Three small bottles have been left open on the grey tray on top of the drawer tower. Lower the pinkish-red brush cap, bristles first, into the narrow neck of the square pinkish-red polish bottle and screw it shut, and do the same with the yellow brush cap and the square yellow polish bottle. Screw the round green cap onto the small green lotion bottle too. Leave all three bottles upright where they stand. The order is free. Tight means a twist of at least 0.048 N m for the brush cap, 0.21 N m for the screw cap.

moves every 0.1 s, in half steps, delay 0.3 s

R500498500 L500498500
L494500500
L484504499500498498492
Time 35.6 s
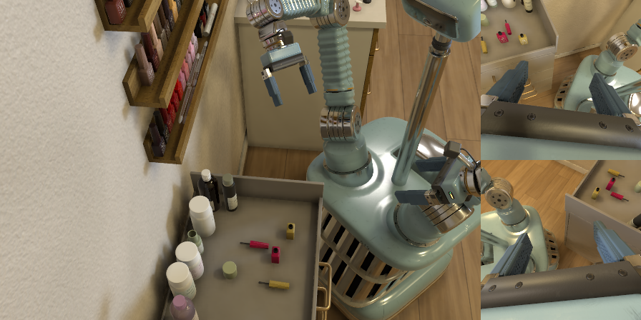C550 R521718479530567432414488450094e553716569 L577718411436562545560504580094e665713438

L468512497500494496500
L448518494498490494492
L428526492498488492500
L410534491498484490491
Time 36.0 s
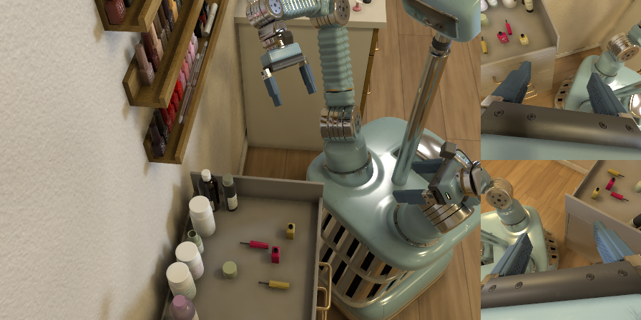C550 R521718479530567432414488450094e553716569 L575718411436563545559503580086e664712438

L400538489498482490500
L396538489498480490491
L396538487498480490500
L396538487498480490492
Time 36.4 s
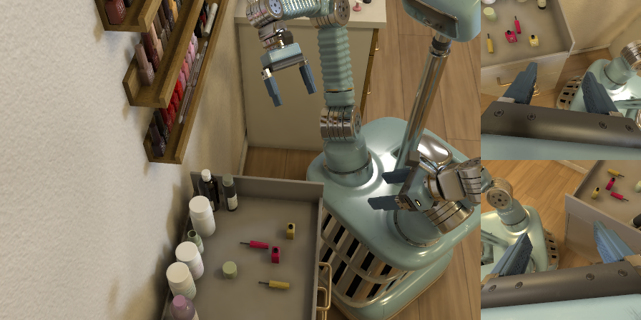C550 R521718479530567432414488450094e553716569 L559725410437567538552501586069e658709434

L396538489496480492500
L396538489496480492491
L396538489496480494500
L396538487498478494493
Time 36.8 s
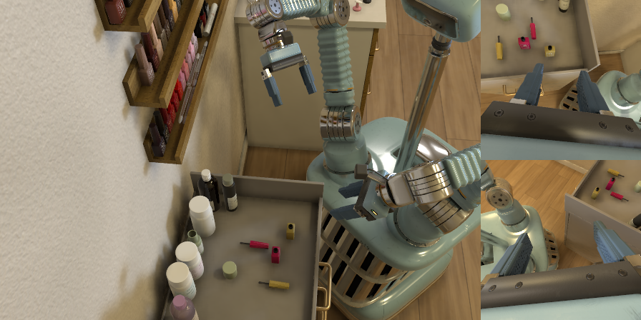C550 R521718479530567432414488450094e553716569 L537733408438573529540498592052e646706426

L400538489498478496500
L404540491496480496496
L416544493496484498500
L430548496498488498500
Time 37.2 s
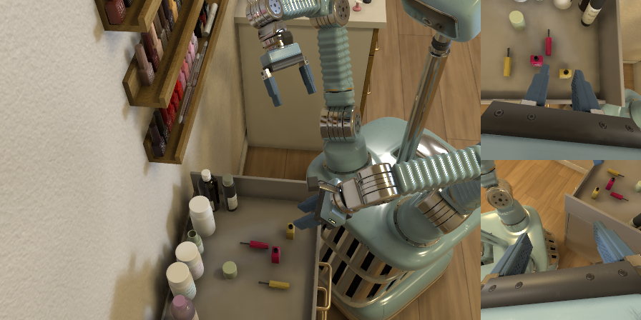C550 R521718479530567432414488450094e553716569 L516742405439577518526498596036e631705414

L450550498498492500500
L466548501498496500500
L480538501
L490526500
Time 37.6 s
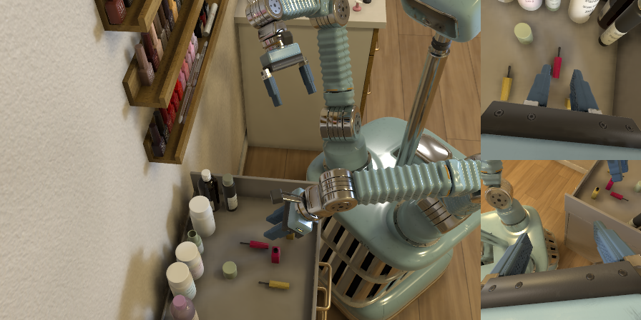C550 R521718479530567432414488450094e553716569 L498753404440579510516500599032e614709404

L496514500
hold
hold
hold
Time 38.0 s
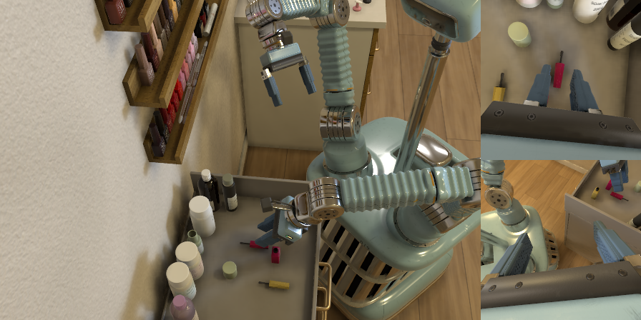C550 R521718479530567432414488450094e553716569 L495760405440579510516500599032e611709403

hold
hold
L504494500
hold
hold
L502496500
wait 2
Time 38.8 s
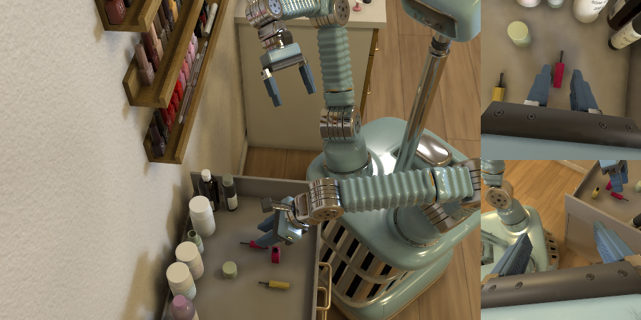C550 R521718479530567432414488450094e553716569 L495760405439579510516500599032e611709403

L500500500
L498508500
L494520502500500498500
L488530502500500496500
L486534502500500496500
L486532502500498496500
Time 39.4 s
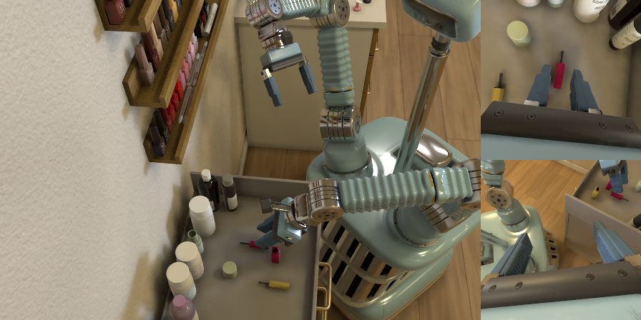C550 R521718479530567432414488450094e553716569 L494762405440579509516500599032e610710402

L490524502
L492514502500500500468e486500504
hold
hold
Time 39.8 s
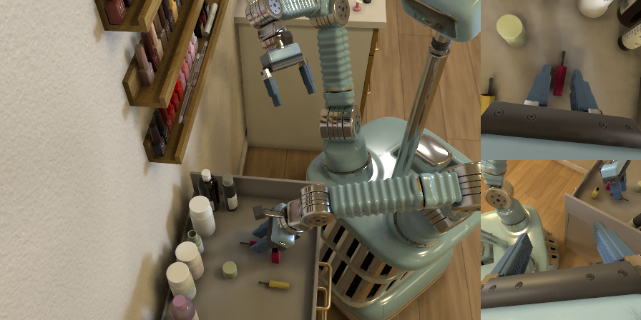C550 R521718479530567432414488450094e553716569 L491769405442581509515500599032e605711401

hold
hold
L502490500
L506480500
L512464502496504502500
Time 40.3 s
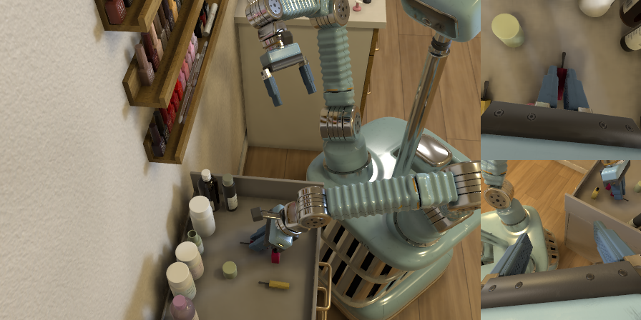C550 R521718479530567432414488450094e553716569 L491769405442581509515500599015e604711402

L520448507490512502500
L531434517480526507500
L541426527470542509500
L549426536458556513500
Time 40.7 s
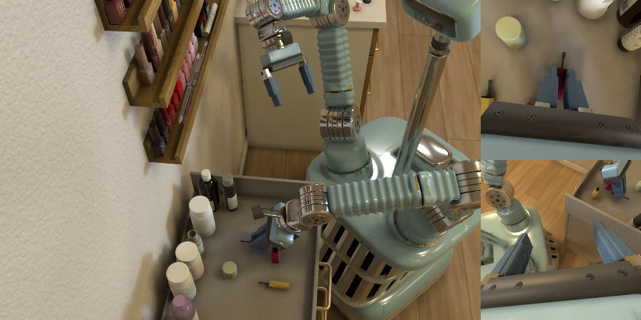C550 R521718479530567432414488450094e553716569 L492766405442581509516501599015e606710403

L554430546448568516500
L558434552443576518500
L558436554439578520500
L556440552437576520500
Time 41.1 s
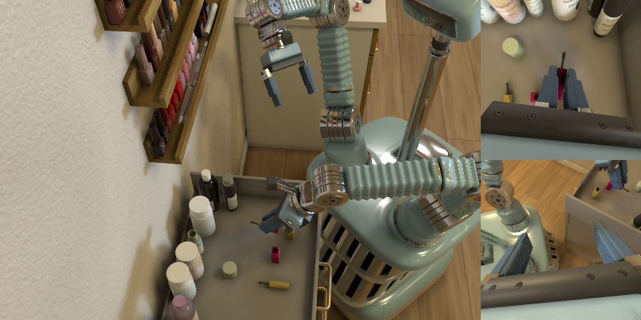C550 R521718479530567432414488450094e553716569 L499753410439578509541522589015e615707407

L554444548435574520500
L541454531431574520500
L526468509429574520500
L507488480429572520500
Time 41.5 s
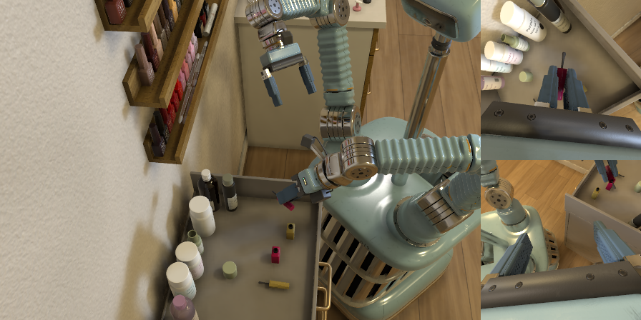C550 R521718479530567432414488450094e553716569 L511740421433573511571559540015e630705415

L491504458429570522500
L480516441427568522500
L474522431425566522500
L470526427423564523500
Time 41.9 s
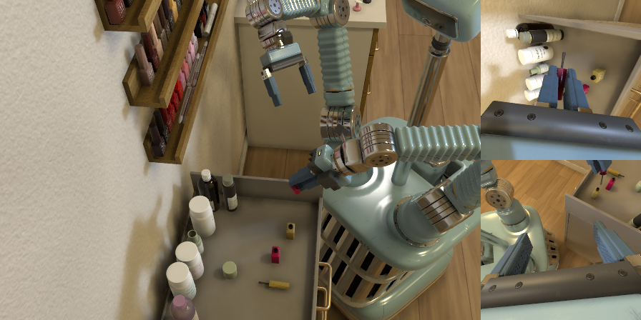C550 R521718479530567432414488450094e553716569 L516734422427568512560571462015e637705419

L470526427423562523500
L474528433429556522500
L478528443439548520500
L485528456452536516500
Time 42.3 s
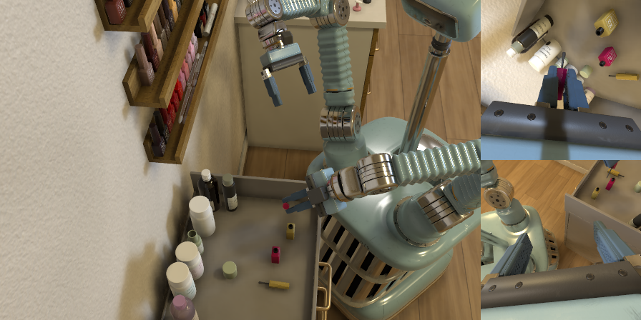C550 R521718479530567432414488450094e553716569 L511738410423563513525548416015e634705416

L489526470466522509500
L495522484480512505500
L500516494
L502508500
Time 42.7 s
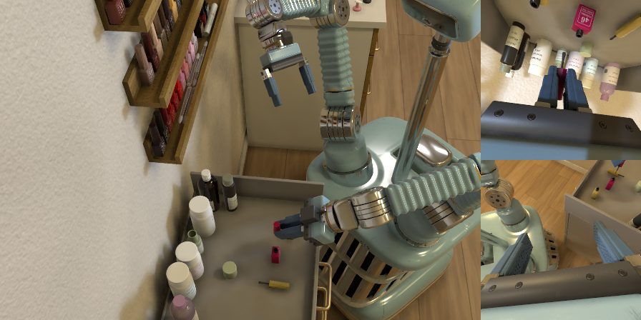C550 R521718479530567432414488450094e553716569 L505745398419557515489509401015e629706412

hold
hold
hold
hold
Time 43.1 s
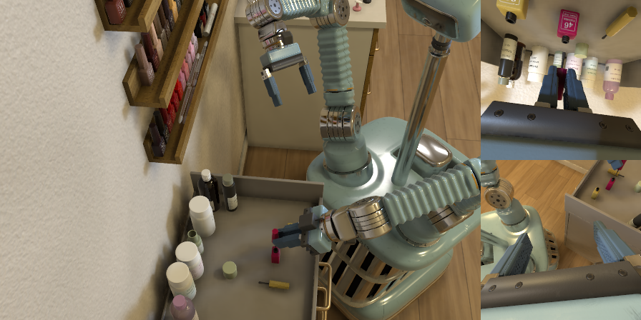C550 R521718479530567432414488450094e553716569 L504749396419557514483500401015e628706411

L502500500
L502506500
L502512502498500502500
L502520502
L502526502
L502532500
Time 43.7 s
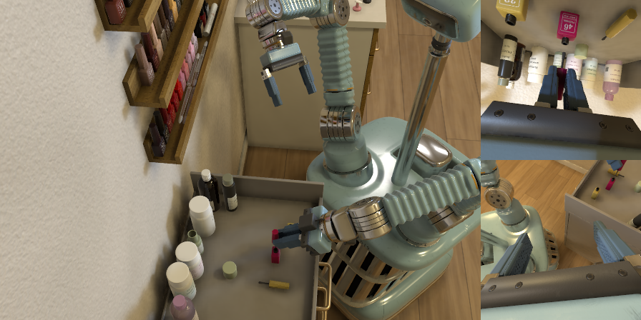C550 R521718479530567432414488450094e553716569 L504749396419557514483500401015e628706411

L502532500
L504524502
L502514500
L502508500
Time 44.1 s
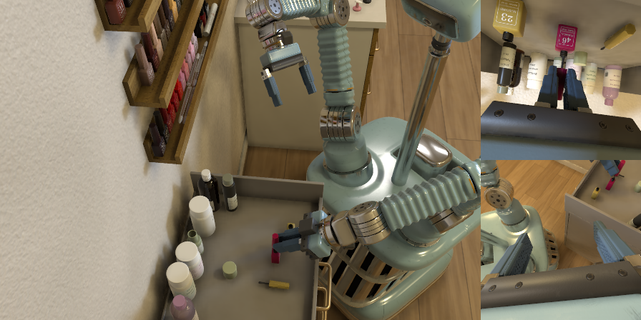C550 R521718479530567432414488450094e553716569 L504755396419556513483499401015e628706410

L502504500
hold
L502498500
hold
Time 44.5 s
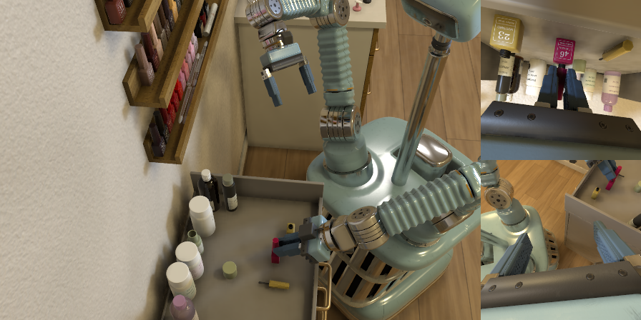C550 R521718479530567432414488450094e553716569 L505759396419556514483500401015e627706410

hold
L500498500500500500519
hold
L502496502
hold
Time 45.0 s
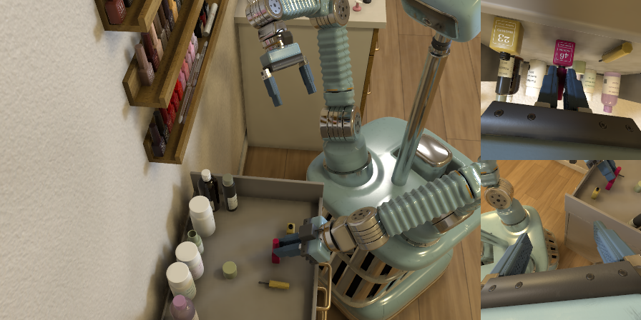C550 R521718479530567432414488450094e553716569 L505760396419556514483499401015e627706410

L502496502502498496500
L500498500506496490500
L500496502511490478500
L498496502515482463500
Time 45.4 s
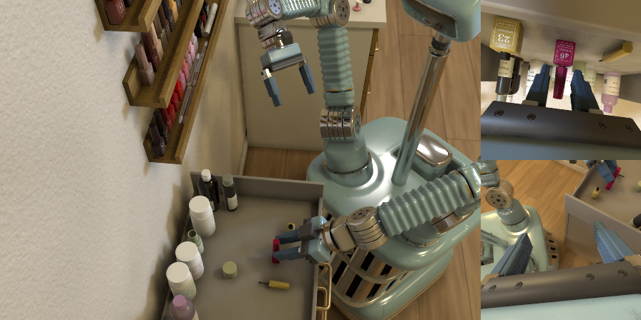C550 R521718479530567432414488450094e553716569 L505760396419557513483500401034e627706410

L498494500518474451500
L500494498518468445500
L502492498516462443500
L502490498514460442500
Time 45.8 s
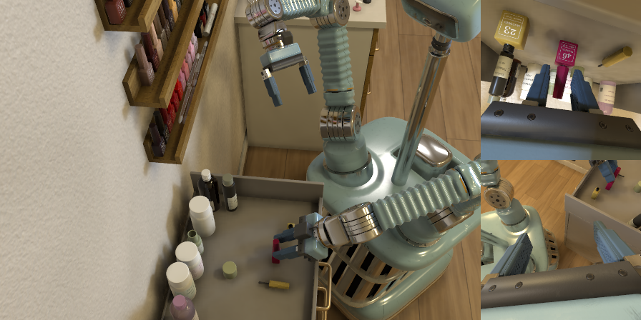C550 R521718479530567432414488450094e553716569 L504760396427567513490508401034e623706409

L500490500510458442500
L500488502506456442500
L502488502504450448500
L502490502502442454500
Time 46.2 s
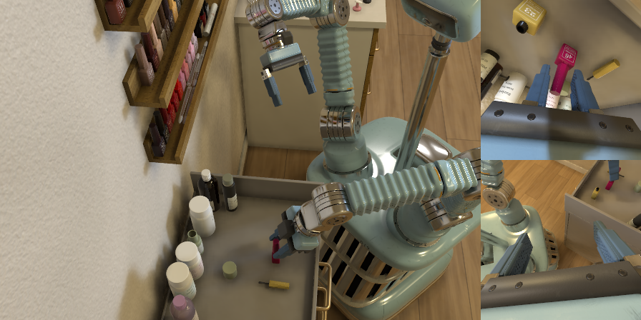C550 R521718479530567432414488450094e553716569 L504758396456590507520517404034e609708407

L502492502503430466500
L502496502503414480500
R504496500 L504498502502402492500
L502498500500394498500
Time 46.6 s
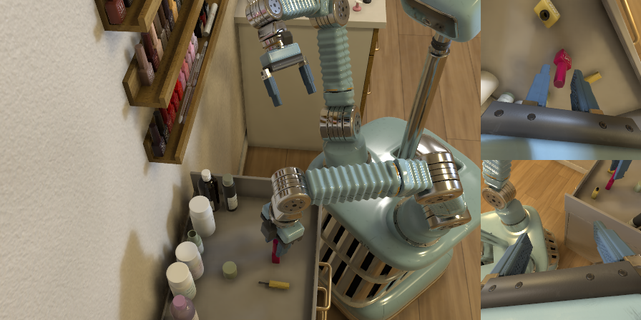C550 R521718479530567432414488450094e553716569 L504756396491600501557506418034e587713409

L502498500500390500500
L502498500500390500500
L502498500500390500500
L502498500500390500500
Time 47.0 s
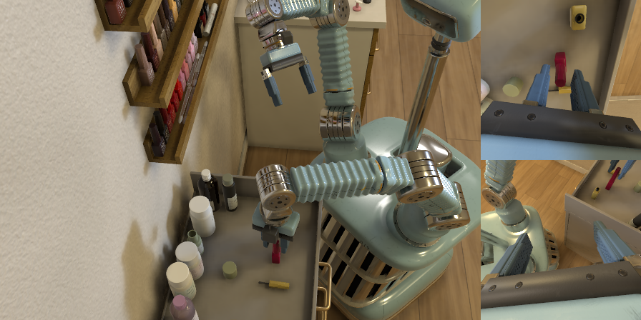C550 R521718479530567432414488450094e553716569 L504756396500600500598500480034e580715414

L502500500500390502500
L502500500500388502500
L502498500500394500500
L502496500500400500500
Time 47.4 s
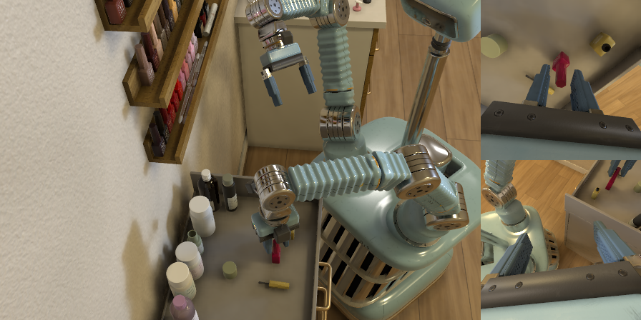C550 R521718479530567432414488450094e553716569 L504756396501600500584500554034e580715417

L502498500500420500500
L502498500500442500500
L502498500500466500466
hold
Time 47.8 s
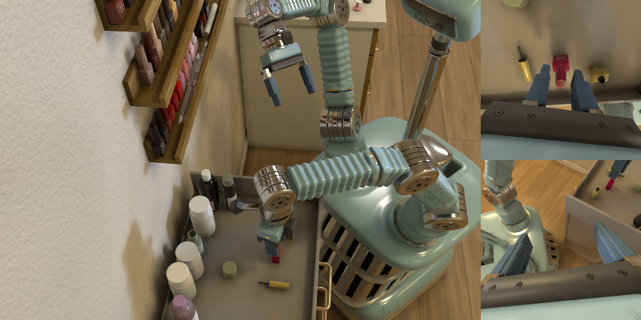C550 R521718479530567432414488450094e553716569 L504757396500600500534500594034e579714419

hold
hold
hold
hold
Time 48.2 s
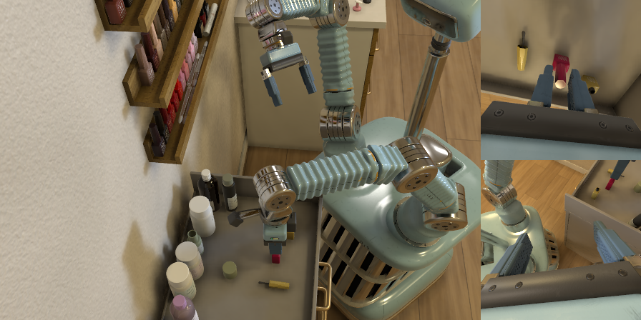C550 R521718479530567432414488450094e553716569 L504757396500600500506500600015e578714420

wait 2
L504500500
L504504500
L502508500500524500500
L502508500500566500500
R502498500 L502508500500598500500
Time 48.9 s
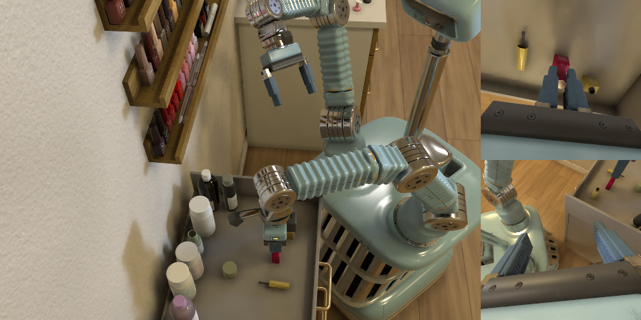C550 R521718479530567432414488450094e553716569 L504757396500600500507500600014e579714420

L502508500502610500500
L502508500502614498500
L502506500500616498500
L502506500500614500500
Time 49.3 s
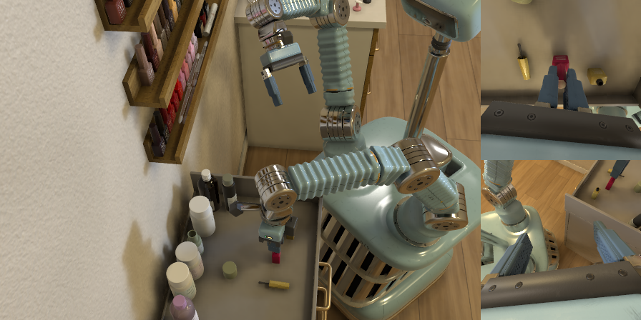C550 R521718479530567432414488450094e553716570 L504757396500600500552500585014e580714418

L502506500502614500500
L502506500502614500500
L502506500502614500500
L502506500502614500500
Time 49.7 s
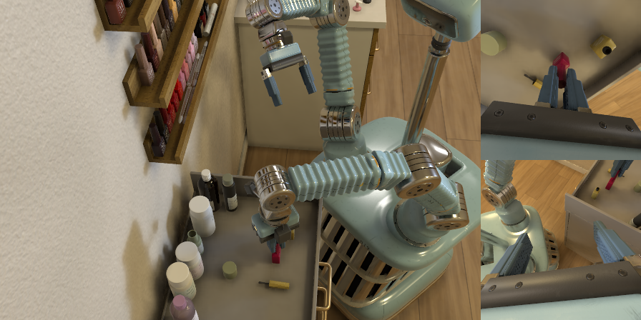C550 R521718479530567432414488450094e553716569 L504757396500600500598500522014e580715415

L502506500502614498500
L502506500502614498500
L502504500502614500500
L502506500502614500500
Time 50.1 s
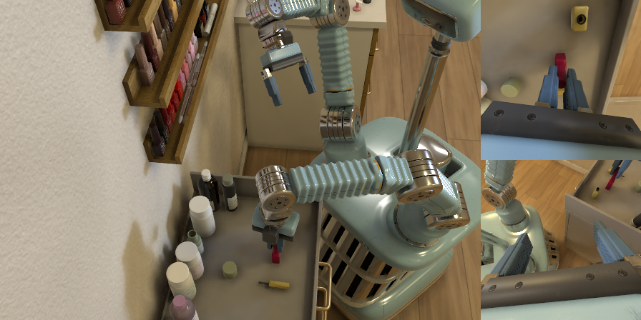C550 R521718479530567432414488450094e553716569 L504757396500600500589500454014e580715413

L502506500500614500500
L502506500500616498500
L502506500502614498500
L502508500502614498500
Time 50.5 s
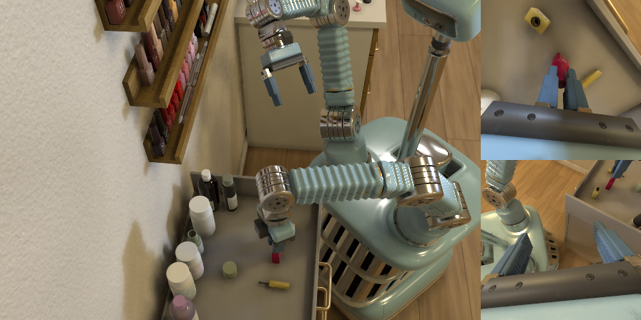C550 R521718479530567432414488450094e553716569 L504757396500600500520500402014e581716409

L502508500500614498500
L502506500500614498500
L502506500502614498500
L502508500502614500500
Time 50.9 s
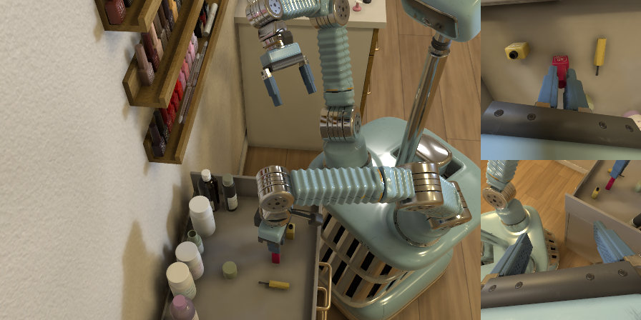C550 R521718479530567432414488450094e553716569 L504757396500600500452500412014e581717407

L502506500500616500500
L502506502500614498500
L502506502500616498500
L502506500502614498500
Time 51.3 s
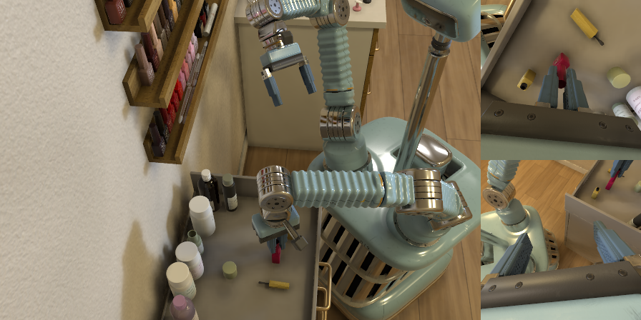C550 R521718479530567432414488450094e553716569 L504757396500600499404500473014e581719404

L502506500502614498500
L502506500502614498500
L502506500500604500513
L502506500500566500500
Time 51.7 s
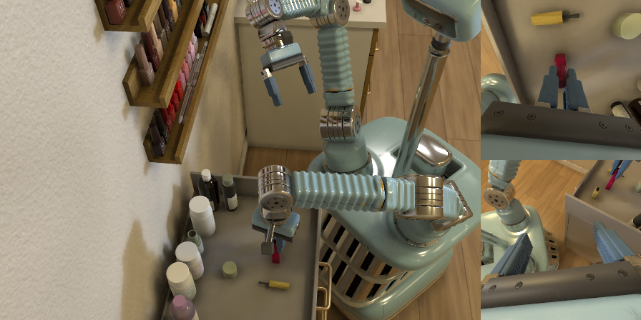C550 R521718479530567432414488450094e553716569 L504757396500600499419500559014e581721401

hold
L504494500
L504488500500490500500
L502486500500454500500
